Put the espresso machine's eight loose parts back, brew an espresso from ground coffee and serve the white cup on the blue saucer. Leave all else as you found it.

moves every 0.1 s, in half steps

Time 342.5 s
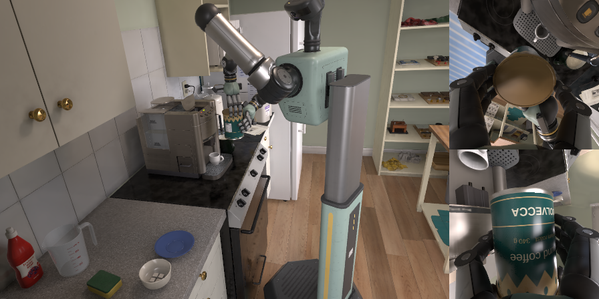C524 R503630619432541439567500426092t500445645i523553647m500555646r477553647e608565701 L502609620499600500477499597101t500560646i523446648m500442646r477446647e487500553

hold
hold
L501490499
L501480499
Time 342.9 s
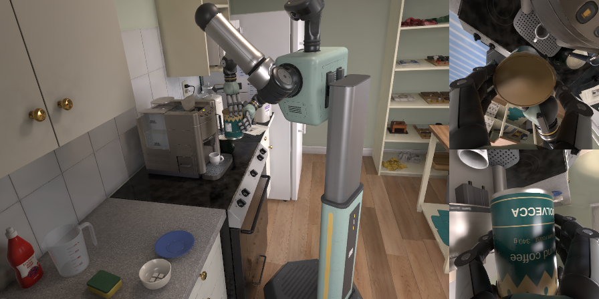C524 R502629619432540438567500426092t500445645i523553647m500555646r477553647e608565701 L502608620499600500477500597101t500560646i523446648m500442646r477446647e487500553

L501474499
L503472497
L507476498500498500500
L511480499500494500500
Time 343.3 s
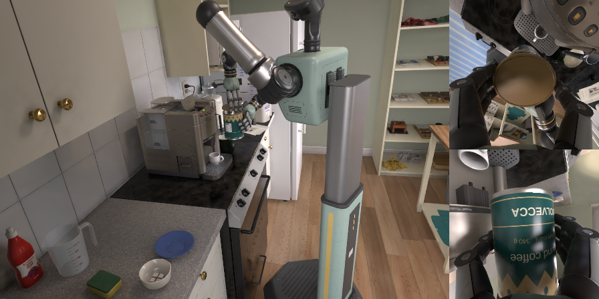C524 R503630619432541439567500426092t500445645i523553647m500555646r477553647e608565701 L503602620499600501476499597101t500560646i523446647m500442646r477446647e488498551

L520486504499484499500
L529494507499476499500
L523498504499482499500
hold
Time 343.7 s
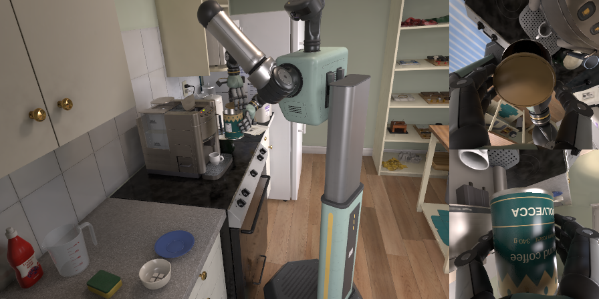C524 R503630619432541439567500426092t500445645i523553647m500555646r477553647e608565701 L507601621500600499464501593101t500560646i523446647m500442646r477446647e489498553

hold
hold
hold
hold
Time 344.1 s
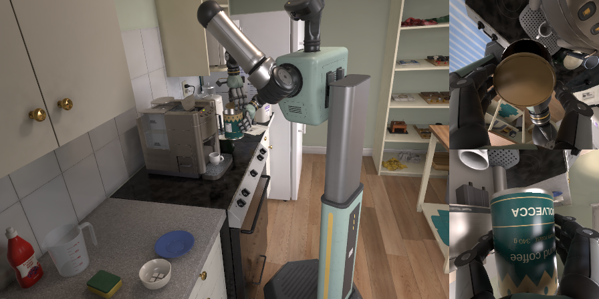C524 R503630619432541439567500426092t500445645i523553647m500555646r477553647e608565701 L507601621500600499464501593101t500560646i523446647m500442646r477446647e489498553

L489502501491500495500
L479506503481500491500
L475510504477500493500
L475510504478500494500
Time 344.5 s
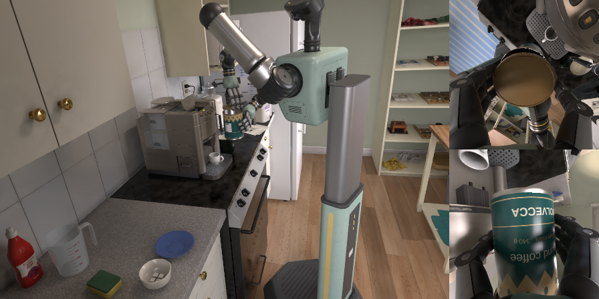C524 R502630619432541439567500426092t500445645i523553647m500555646r477553647e608565701 L502603622506599486464515592101t500560646i523446647m500442646r477446647e490500559

L486512501486500495500
L498514496
L504512493
L502510491e503502505
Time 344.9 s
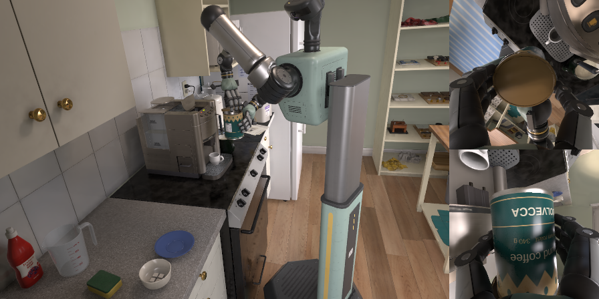C524 R503630619432541439567500426092t500445645i523553647m500555646r477553647e608565701 L501606622507598482464520591101t500560646i523446647m500442646r477446647e491502564

L502504489e503498500
L505500486
L508498485
L507498483501500501500
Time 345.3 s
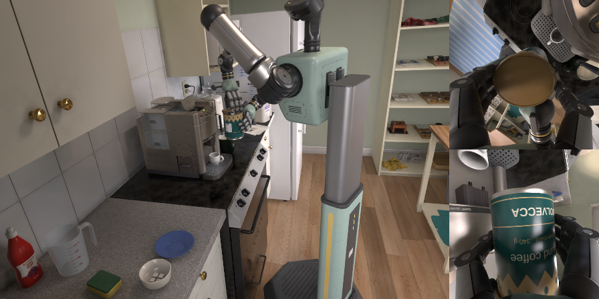C524 R503630619432541439567500426092t500445645i523553647m500555646r477553647e608565701 L502606620507598482464519591101t500561645i523447647m500442646r477447647e491501563

L506502484507500504500
L505506486516500506500
L503508487519502506500
L502508489517500507500i500515500r500516500
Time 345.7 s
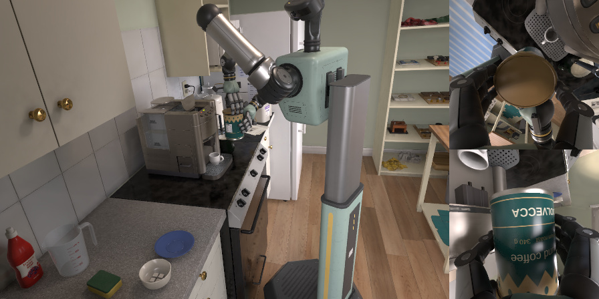C524 R503630618432541439567501426092t500445645i523554647m500555646r477553647e608565701 L502608619502600493464507593101t500562645i523447647m500443646r477447647e488501556

L501508493513500506500
L503508497512500505500
L501508501
L499508501
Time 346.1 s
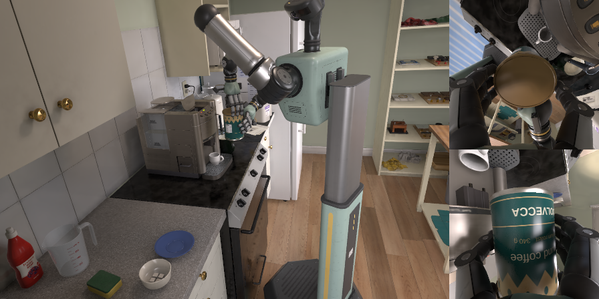C524 R503631619432541439567500426092t500445645i523554647m500555646r477553647e608565701 L502609619499600500464499593101t500561645i523447647m500443646r477447647e486501553

hold
L500506497500500500500
hold
hold
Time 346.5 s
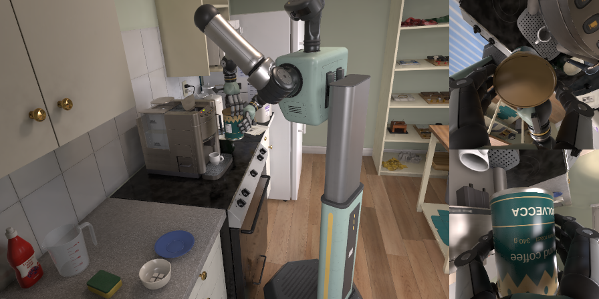C524 R503631619432541439567500426092t500445645i523554647m500555646r477553647e608565701 L502609620500600501464499593101t500561645i523446647m500442646r477446647e486501553

L502496494
L503486497
L503480497
L503476497
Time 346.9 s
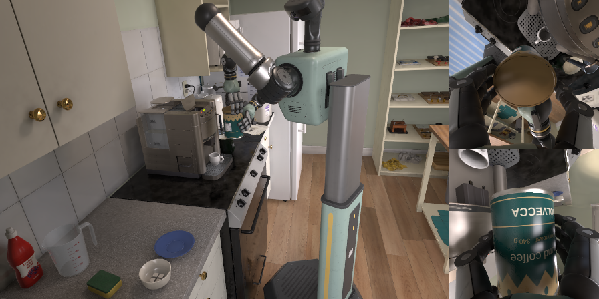C524 R502629619432540439567500426092t500445645i523554647m500555646r477553647e608565701 L502606619500600500464500593101t500561645i523446647m500442646r477447647e486500552

L504474498
L506476500500504500500
L510484501499516499500
L516492503499528499500
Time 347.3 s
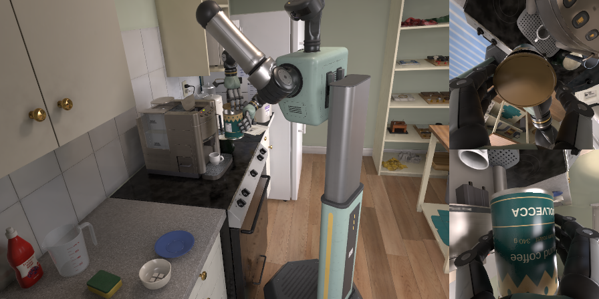C524 R503630619432541439567500426092t500445645i523554647m500555646r477553647e608565701 L503602620500600500472500596101t500561645i523446647m500442646r477447647e488498551

L522496506499532499500e515492513
L522498506499530499500e515492513
L513498503500520500500
hold
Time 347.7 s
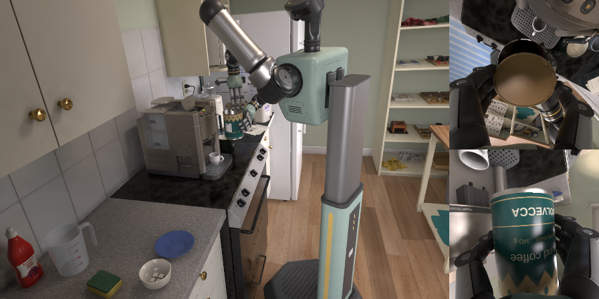C524 R503630619432541439567500426092t500445645i523554647m500555646r477553647e608565701 L507601621500600499489501599101t500561645i523446647m500442646r477447647e491496553

hold
hold
L501500496
L500500497499500499500
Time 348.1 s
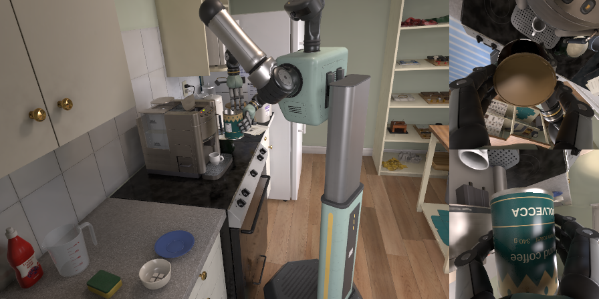C524 R502630619432541439567500426092t500445645i523554647m500555646r477553647e608565701 L507601621500600499489501599101t500561645i523446647m500442646r477447647e491496553

L493502499490500499500
L483506501480500498500
L479510503476500497500
L480510504477500499500
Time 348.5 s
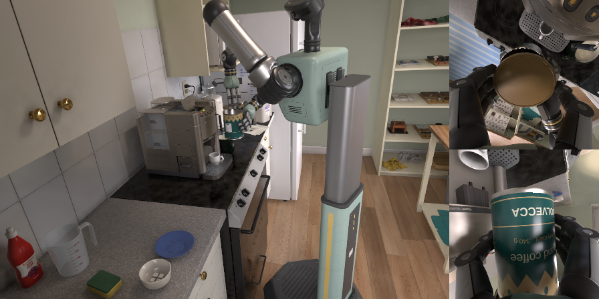C524 R503630619432541439567500426092t500445645i523554647m500555646r477553647e608565701 L503603622502599487489513599101t500561645i523446647m500442646r477446647e494498561

L489512501484500500500
L497514497
L501512493
L501508490
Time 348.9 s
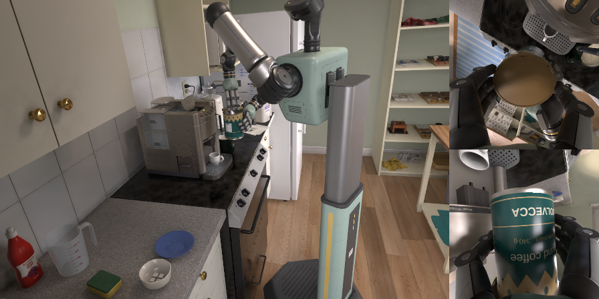C524 R503630619432541439567500426092t500445645i523554647m500555646r477553647e608565701 L502606622502598480489520597101t500561645i523446647m500442646r477446647e495499566

L501504487
L502500486
L503498484
L503498481503500500500
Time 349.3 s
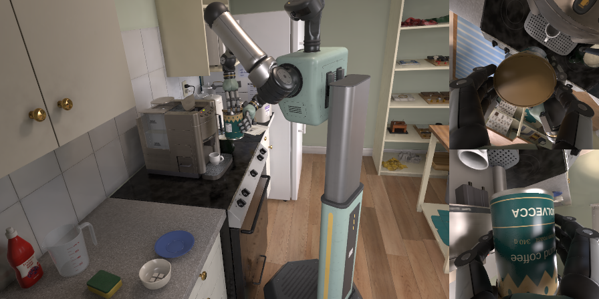C524 R503630619432541439567500426092t500445645i523554647m500555646r477553647e608565701 L502606620502598480489520597101t500561645i523446647m500442646r477447647e494499564

L503502481510500501500
L503506484516500503500
L502508486517500502500
L502508489517500502500
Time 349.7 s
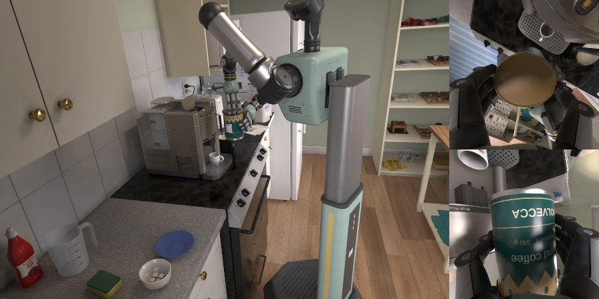C524 R503630618432541439567501426092t500445645i523554646m500555646r477553647e608565701 L502608618501600492489508599101t500561645i523447647m500442646r477447647e490499557

L501508493516500500500
L503508497513502501500
L503508500507500501500
L501508501
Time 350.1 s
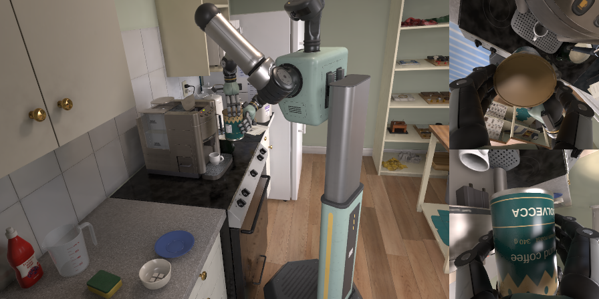C524 R503631619432542439567501426092t500445645i523554647m500555646r477553647e608565701 L502609619500600500489500599101t500561645i523447647m500442646r477447647e487500553

hold
hold
hold
hold
L501496496
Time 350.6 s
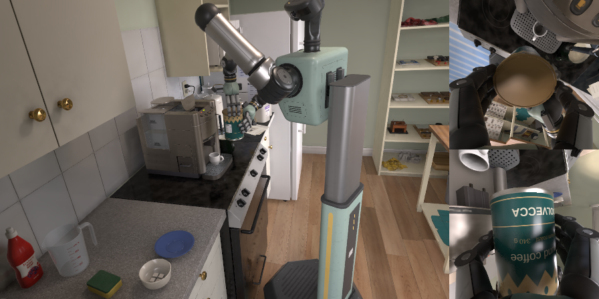C524 R503631619432541439567500426092t500445645i523554647m500555646r477553647e608565701 L502609619500600500489500599101t500561645i523447647m500442646r477447647e487500553

L501486496e508490497
L503480497
L505476497
L506472500
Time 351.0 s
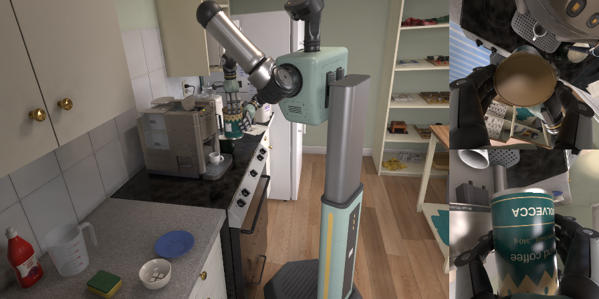C524 R502629619432540439567500426092t500445645i523554647m500555646r477553647e608565701 L502606619500600500489500599101t500561645i523447647m500442646r477447647e489498551

L507476501500496500500
L519484506500484500500
L529492510499476499500
L523498507499484499500
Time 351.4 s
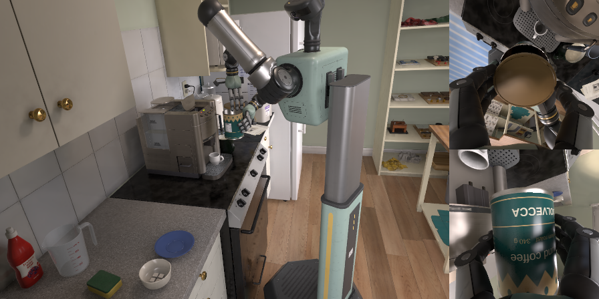C524 R502630619432541439567500426092t500445645i523554647m500555646r477553647e608565701 L506601621500600500479500598101t500561645i523447647m500442646r477447647e490497552

hold
hold
hold
hold
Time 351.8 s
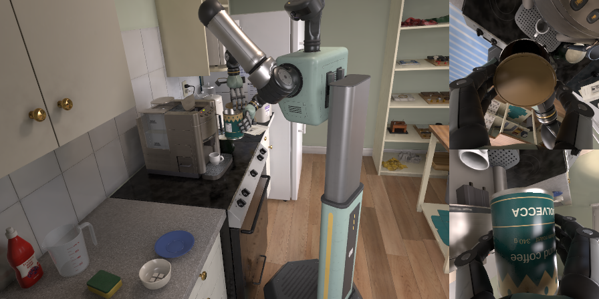C524 R503630619432541439567500426092t500445645i523554647m500555646r477553647e608565701 L507602621501600499477501597101t500561645i523447647m500442646r477447647e490497553

hold
L492502501491498498500
L480506504480498496500
L478508504476500494500
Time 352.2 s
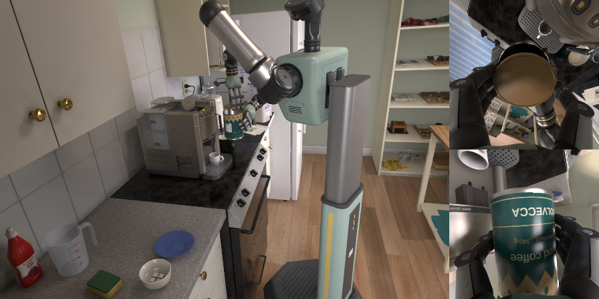C524 R503630619432541439567500426092t500445645i523554647m500555646r477553647e608565701 L504602621502600492476508597101t500561645i523447647m500442646r477447647e491498557

L479510506477500496500
L487512502486500498500
L498514496
L502512491
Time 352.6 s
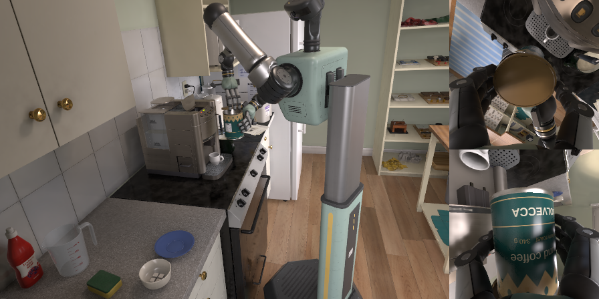C524 R503630619432541439567500426092t500445645i523554647m500555646r477553647e608565701 L501605623505598481477520595101t500561645i523447647m500442646r477447647e494500565

L501508490
L502504489
L503500487
L503498484
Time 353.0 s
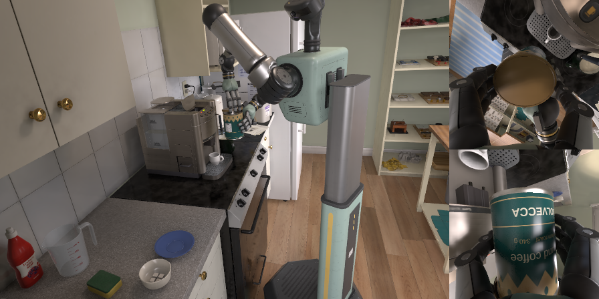C524 R503630619432541439567500426092t500445645i523554647m500555646r477553647e608565701 L502606621505598481477519595101t500561645i523447647m500442646r477447647e493501564

L505498483501500501500
L505502483509500502500
L505506486516500503500
L502508489517500505500
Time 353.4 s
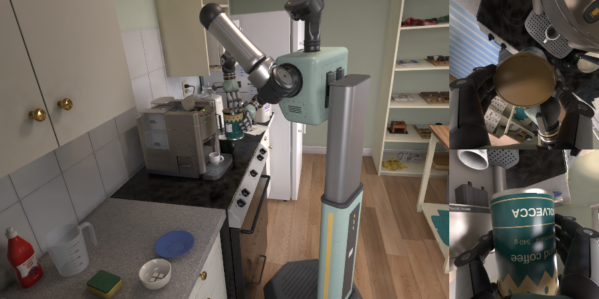C524 R503630618432541439567501426092t500445645i523554647m500555646r477553647e608565701 L502607619503599488476513596101t500561645i523447647m500442646r477447647e490500559

L501508490517500505500
L502508494516500503500e487500475
L503506497513500503500
L503506500
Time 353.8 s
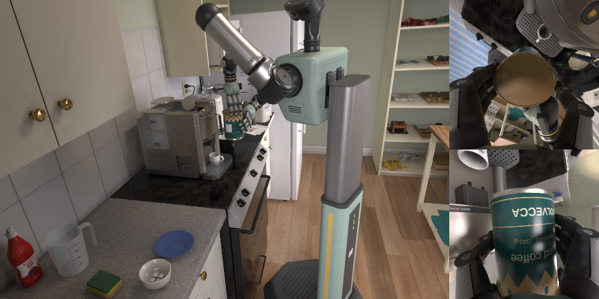C524 R503630618432541439567501426092t500445645i523554647m500555646r477553647e608565701 L502609619500600500476500597101t500561645i523447647m500442646r477447647e487500553

L500504503
hold
Lm500525501
hold
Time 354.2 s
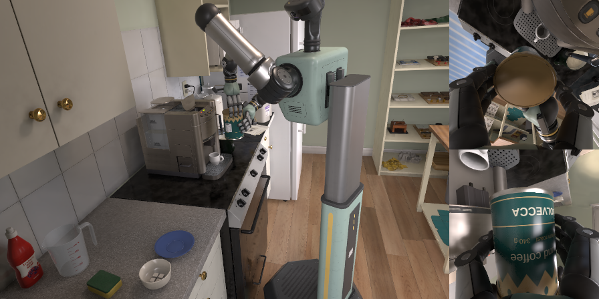C524 R503630619432541439567500426092t500445645i523554647m500555646r477553647e608565701 L502609620499600500476500597101t500561645i523447647m500442646r477447647e487500554

hold
Lt500481501i500508500m500513501r500508500
Lt500501500i500500501m500501500r500500501
Li500499500m500499500r500499500
L501502499
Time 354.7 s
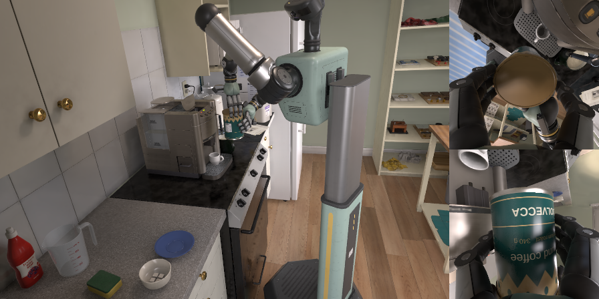C524 R503630619432541439567500426092t500445645i523554647m500555646r477553647e608565701 L502609619499600500476500597105t500563645i523445647m500441646r477445647e487500554

Lt500500501i500499500m500499500r500499500
hold
Lt500504500i500495500m500496500r500495500
Lt500503500i500495500r500494500
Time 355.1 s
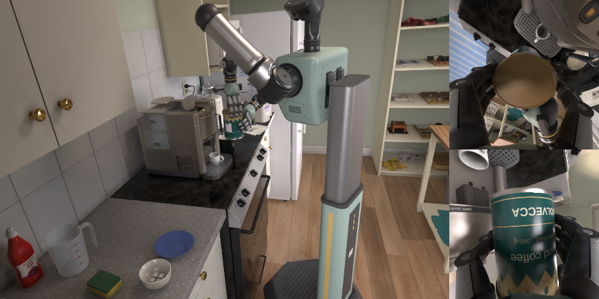C524 R503630619432541439567500426092t500445645i523554647m500555646r477553647e608565701 L502610620499600500476500597108t500565645i523443647m500439646r477443647e487500554

Lt500501500
Lt500498500m500500501
Li500498500m500501501
Lt500498500
L503492497m500501500
L500480497501502499500
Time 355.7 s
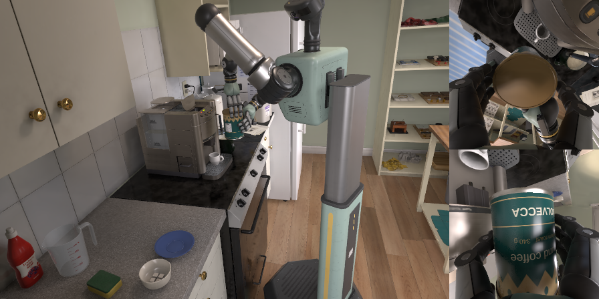C524 R503630619432541439567500426092t500445645i523554647m500555646r477553647e608565701 L502609620499600500476500597109t500564645i523438647m500437647r477439647e487500554

L500472497
L500472497
L500478497
L501488499
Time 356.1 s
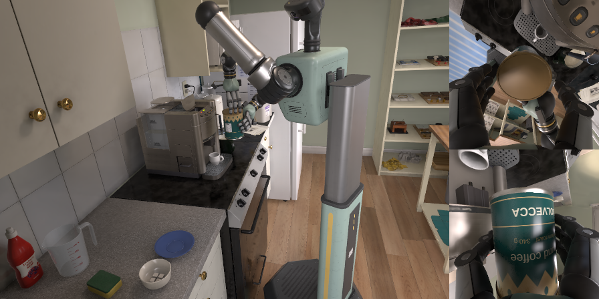C524 R503630619432541439567500426092t500445645i523554647m500555646r477553647e608565701 L502604620500600501477499597109t500564645i523438647m500438647r477439647e488498551

hold
hold
hold
Lt500497500i500501500m500503500r500502500
Lt500493500i500505500m500506500r500506500
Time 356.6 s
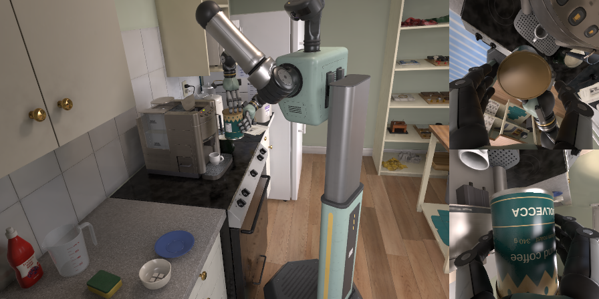C524 R503630619432541439567500426092t500445645i523554647m500555646r477553647e608565701 L502604620500600500477500597107t500563645i523438647m500438647r477439647e488498551

Lt500490500i500508500m500509500r500509500
Lt500490500i500510500m500511500r500511500
Lt500492500i500510500m500511500r500511500
Lt500494500i500510500m500505500r500504500
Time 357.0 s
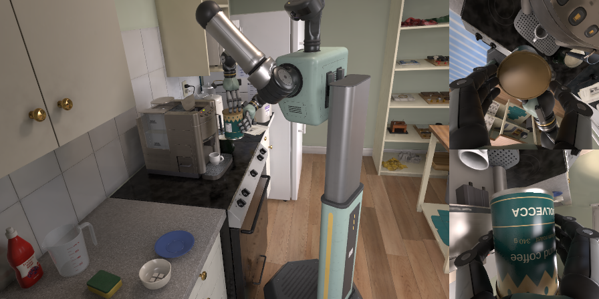C524 R503630619432541439567500426092t500445645i523554647m500555646r477553647e608565701 L502604620500600500477500597085t500553645i523449647m500450647r477451647e488498551

Lt500495500i500503500m500505500r500504500
Lt500494500i500503500m500504500r500504500
Lt500501500i500501499m500502500r500502500
Lt500489500i500509500m500508500r500508500
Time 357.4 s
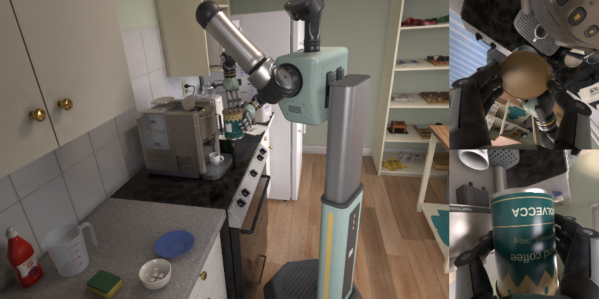C524 R503630619432541439567500426092t500445645i523554647m500555646r477553647e608565701 L502604620500600500477500597076t500549645i523454647m500455647r477455647e488498551

Lt500500499i500501500m500501500r500501500
Lt500497500i500501500
hold
hold
hold
Li500499500
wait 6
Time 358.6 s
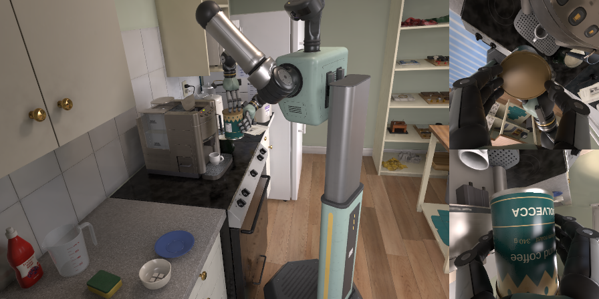C524 R503630619432541439567500426092t500445645i523554647m500555646r477553647e608565701 L502604620500600500477500597071t500545645i523456647m500456647r477456647e488498551

L503502497
L501506499
L500510497
L501510496
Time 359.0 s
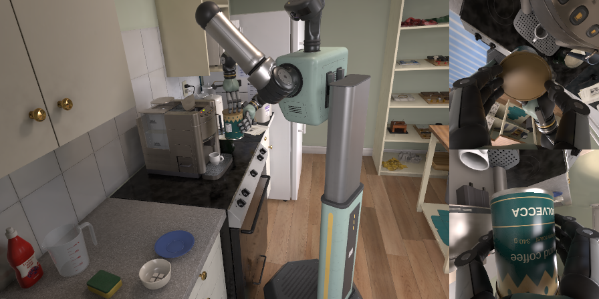C524 R503630619432541439567500426092t500445645i523554647m500555646r477553647e608565701 L502605620500600501477500597071t500545645i523456647m500456647r477456647e487499552

L501512496
L501514496
L501514496
L501516496
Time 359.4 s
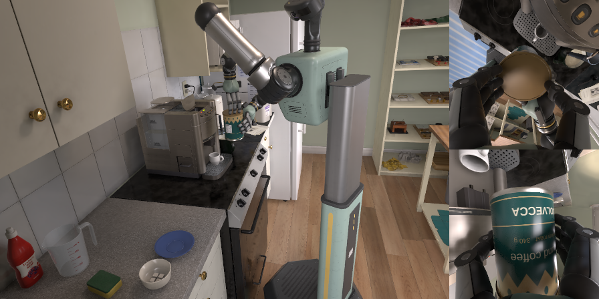C524 R503631619432541439567500426092t500445645i523554647m500555646r477553647e608565701 L502606620500600501477499597071t500545645i523456647m500456647r477456647e487499552

L501516496t500501500
Lt500501499i500501500
Lr500501500
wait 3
L501516496t500501501
Lt500502501
Li500502500
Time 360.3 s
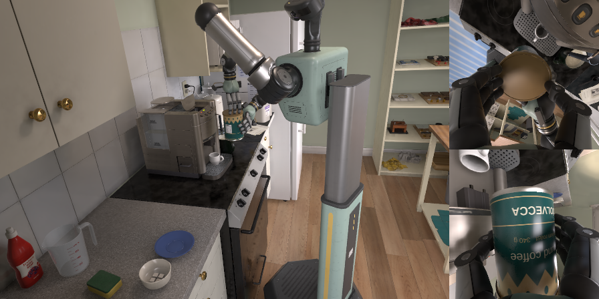C524 R503631619432541439567500426092t500445645i523554647m500555646r477553647e608566701 L502606620500600500477500597072t500545644i523455646m500456646r477456646e487500552

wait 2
L502516494t500502501
Lr500502501
L501518496
Lm500500501
Li500502501
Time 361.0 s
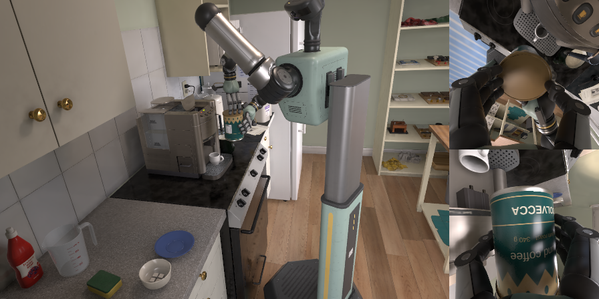C524 R503631619432541439567500426092t500445645i523553647m500555646r477553647e608566701 L502607620500600500477500597072t500546645i523456646m500456646r477456647e487500552

hold
L501514496
L501498496500500500500
L503482497
L503472500r500501500e511488494
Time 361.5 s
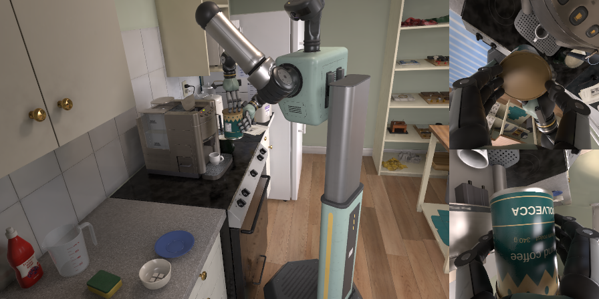C524 R502630619432540439567500426092t500445645i523554647m500555646r477553647e608565701 L502604620500600500477500597072t500546645i523456647m500456647r477457647e487499552

L503466500500498500500e514486493
L501474499t500499500i500499500r500499500e510490495
hold
hold
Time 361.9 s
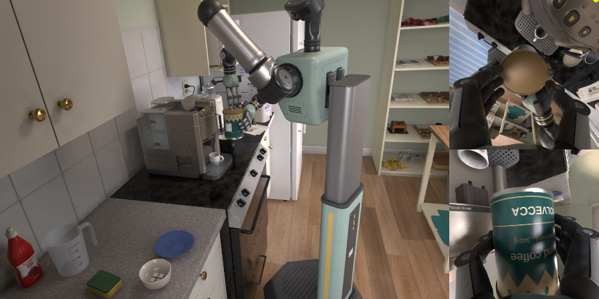C524 R503630619432540439567500426092t500445645i523554647m500555646r477553647e608565701 L502600620500600500476500597073t500546645i523457647m500456647r477457647e490496550

hold
Lt500502500i500497500m500497500r500497500
Lt500505500i500494500m500494500r500493500
Lt500509500i500491500m500491500r500490500
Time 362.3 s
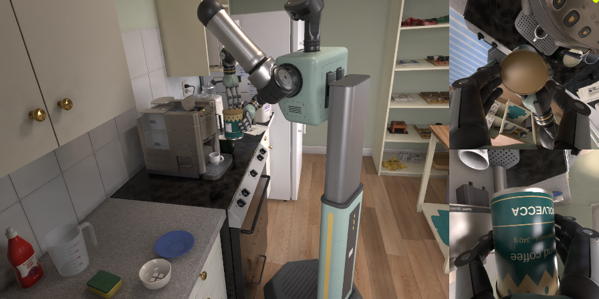C524 R502630619432541439567500426092t500445645i523554647m500555646r477553647e608565701 L502600620500600500476500597076t500548645i523454647m500454647r477454647e490496550

Lt500511499i500489499m500489499r500489499
Lt500512499i500488499m500489499r500489499
Lt500513500i500488500m500489500r500489500
Lt500512500i500488500m500489500r500489500
